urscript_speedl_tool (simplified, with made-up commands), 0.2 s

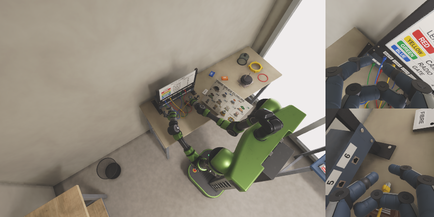R 242 1635 938, 1 62 78, 85 41 -34, 0, tips 0 -11 145, 12 23 148, -12 -22 98. L -28 1401 678, -40 55 74, 51 -53 67, 0, tips 0 13 146, 12 -21 146, -12 22 97. Base. Camera 2552, -4 89 45, 100 5 0

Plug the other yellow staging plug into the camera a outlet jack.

right: speedl(in_tool([-0.022, 0.001, 0.004, -0.54, -0.07, 0.24]), a=5)
right: rq_move(255)
right: set_thumb([0.000, 0.000, 0.000])
right: set_index([0.000, 0.000, 0.000])
right: set_middle([0.000, 0.000, 0.000])
left: speedl(in_tool([0.000, 0.000, 0.000, 0.00, 0.00, 0.00]), a=5)
left: rq_move(255)
left: set_thumb([0.000, 0.000, 0.000])
left: set_index([0.000, 0.000, 0.000])
left: set_middle([0.000, 0.000, 0.000])
set_base([0.000, 0.000, 0.00])
